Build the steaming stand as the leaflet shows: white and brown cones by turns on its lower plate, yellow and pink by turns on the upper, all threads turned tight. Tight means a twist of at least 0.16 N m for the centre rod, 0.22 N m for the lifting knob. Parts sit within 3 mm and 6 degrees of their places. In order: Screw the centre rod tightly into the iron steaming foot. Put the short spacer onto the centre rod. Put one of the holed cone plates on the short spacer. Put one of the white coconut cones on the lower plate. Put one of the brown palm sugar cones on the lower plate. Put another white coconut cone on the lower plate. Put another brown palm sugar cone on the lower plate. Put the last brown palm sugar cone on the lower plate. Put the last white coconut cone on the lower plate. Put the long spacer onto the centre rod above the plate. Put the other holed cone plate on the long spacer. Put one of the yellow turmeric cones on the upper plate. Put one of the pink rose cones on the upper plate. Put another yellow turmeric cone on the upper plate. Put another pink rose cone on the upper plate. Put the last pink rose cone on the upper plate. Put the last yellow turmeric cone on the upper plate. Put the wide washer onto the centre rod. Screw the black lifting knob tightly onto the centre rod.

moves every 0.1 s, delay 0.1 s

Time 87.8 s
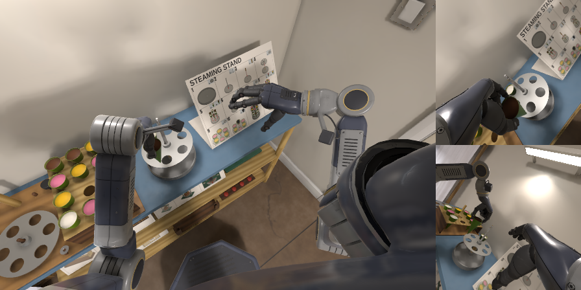C557 R522605341445582517422443525096t515488623i521606624m504606625r487607622l472604602e571627270 L455622330500600500530500405029t515484624i515425625m506456569r490459561l479460555e447627251

L531494533500487500500
L521504528501490499500
L512513519501494499500
L505511508
L501504501
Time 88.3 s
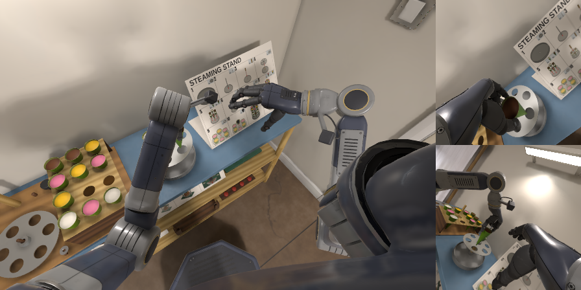C557 R522605341445582517422443525096t515488623i521606624m504606625r487607622l472604602e571626270 L468624344500600499546499411029t515484624i515425625m506456569r490459561l479460555e455620264

L499501499
hold
hold
hold
L500513499
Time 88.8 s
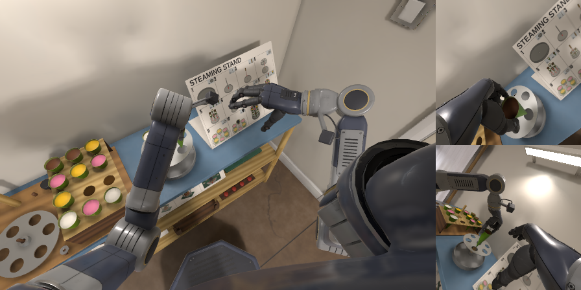C557 R522605341445582517422443525096t515488623i521606624m504606625r487607622l472604602e571627270 L468625345500600500546500411029t515484624i515425625m506456569r490459561l479460555e455620264

L500528500499499500500
L499537500
L499538500500500500500
L499534499t501495500i500503500
L500526498
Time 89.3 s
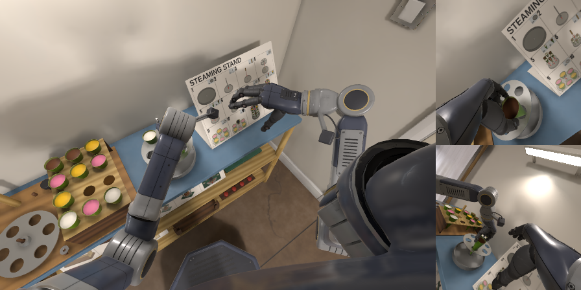C557 R522605341445582517422443525096t515488623i521606624m504606625r487607622l472604602e571627270 L468641345500600498547499412029t515484625i515425625m506456569r490459561l479460555e453624258

L500517498
L500511499
L499505499
hold
hold
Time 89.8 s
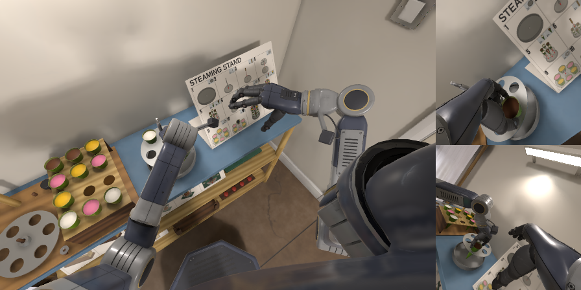C557 R522605341445582517422443525096t515488623i521606624m504606625r487607622l472604602e571627270 L468649345500600499547499412028t516484625i515424626m506456569r490459561l479460555e453626254

hold
L500501498t500498500i500503500
L500502498t499500500i500501500
Lt500501500i500498500
Lt500503500i500497500
Lt500504500i500496500
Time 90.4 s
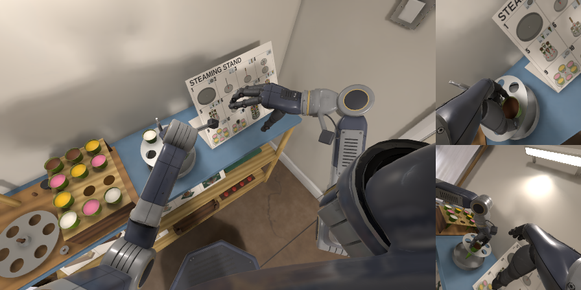C557 R522605341445582517422443525096t515488623i521606624m504606625r487607622l472604602e571627270 L468649345500600499547499412030t515485625i515423626m506456569r490459561l479460555e452626253

L499497499t500507500i500492500m500500501r500500501l500500501
L499481498t500508500i500492500m500500503r500500502l500501502
L497466493500501500500t500505500m500500504l501501503
L489472477500505500500m500500504r500500502
L479486461500508500500r500500502l500500502
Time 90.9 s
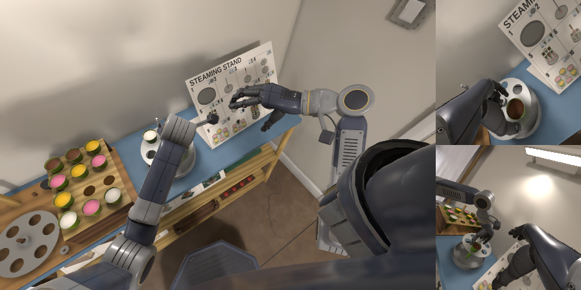C557 R522605341445582517422443525096t515488623i521606624m504606625r487607622l472604602e571627270 L468642344500600499546499411043t515493625i515413626m506456571r490459563l479460557e453625255

L471496453500509500500r500500502l500500502
L467499454500509500500r500500502
L463501458500509500500
L460501463500510500500
L457501466499510500500
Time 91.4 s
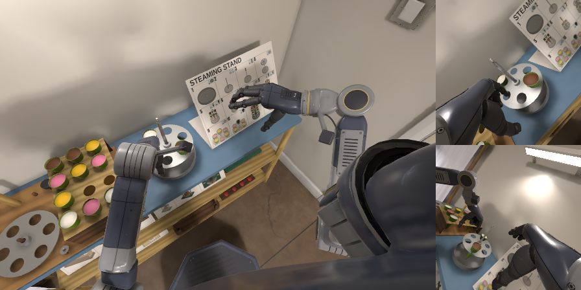C557 R522605341445582517422443525096t515488623i521606624m504606625r487607622l472604602e571627271 L453638322500600500531500405044t515494625i515413626m506456574r490459566l479461560e447631234

L455501467500509500500
L454500469500509500500
L454500470500510500500
L454501470500510500500
L453501471500509500500
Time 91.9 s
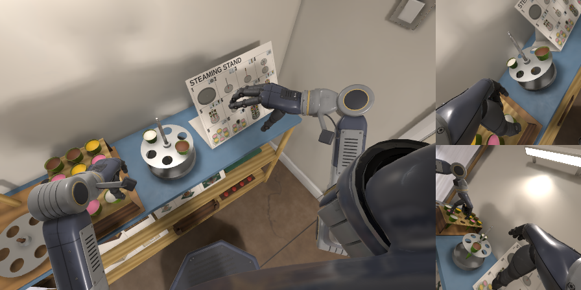C557 R522605341445582517422443525096t515488623i521606624m504606625r487607622l472604602e571627271 L429639305500600500513500401044t515494625i515413626m506456574r490459566l479461560e450631219

L453500472500509500500
L453500472500510501500
L453500472500510501500
L455503473499509500500
L465513479499507500500
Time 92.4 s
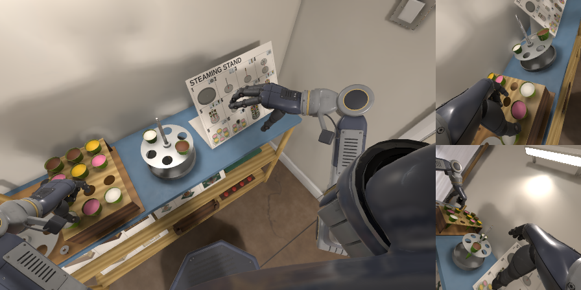C557 R522605341445582517422443525096t515488623i521606624m504606625r487607622l472604602e571627271 L403639289500600501496501400044t515494625i515413626m506456574r490459566l479461560e449631227

L477522485500505500500
L489517492
L496507497
L499501499499500501500
hold
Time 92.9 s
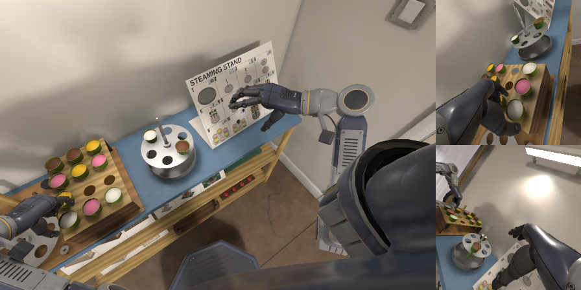C557 R522605341445582517422443525096t515488623i521606624m504606625r487607622l472604602e571627271 L392646283501600501488501401044t515494625i515413626m506456574r490459566l479461560e446631232

hold
hold
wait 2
L501500499
hold
hold
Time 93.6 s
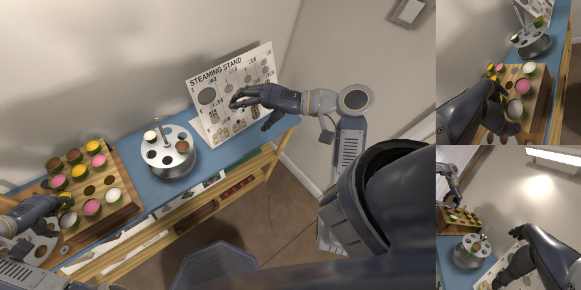C557 R522605341445582517422443525096t515488623i521606624m504606625r487607622l472604602e571627271 L392646283500600500488500401044t515494625i515413626m506456574r490459566l479461560e446631231

hold
L501506499t500498500i500503500
L500512499
L500512499t500498500
L500510499501500500500t500498500i500503500
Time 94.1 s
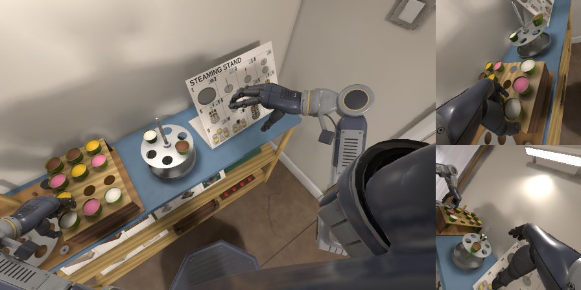C557 R522605341445582517422443525096t515488623i521606624m504606625r487607622l472604602e571627271 L392650283500600500488500401041t515492625i515415626m506456574r490459566l479461560e447631230

L500506499
L500503499t500498500i500504500
Lt500498500i500504500
Lt500498500i500504500
Lt500497500i500506500
Li500506500
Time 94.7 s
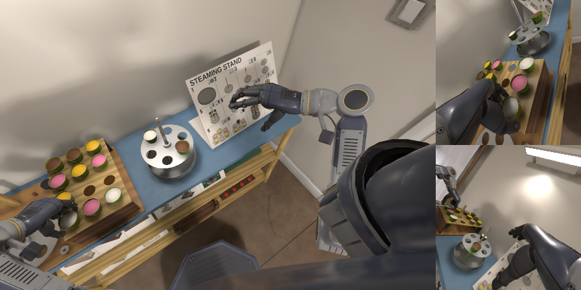C557 R522605341445582517422443525096t515488623i521606624m504606625r487607622l472604602e571627271 L392652283500600500488500401036t515489625i515421626m506456574r490459566l479461560e448631229

Lt500497500i500503500
Lt500496500i500501500
Lt500496500
L500497499t500495500
L501484499t500500499i500503499
